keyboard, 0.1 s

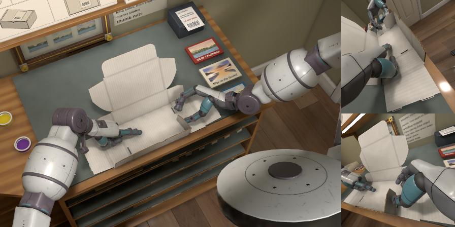R 89 1382 846, -72 58 -39, -47 1 88, 41, tips 21 27 153, 30 88 155, 6 89 154. L -189 1441 733, -9 99 -6, -85 -11 -51, 0, tips 37 -102 107, 39 -182 113, 7 -50 80. Base. Camera 2261, 3 85 52, 100 -3 0

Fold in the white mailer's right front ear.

R> a8 f2 s7 x2 L> index -1 -1 0
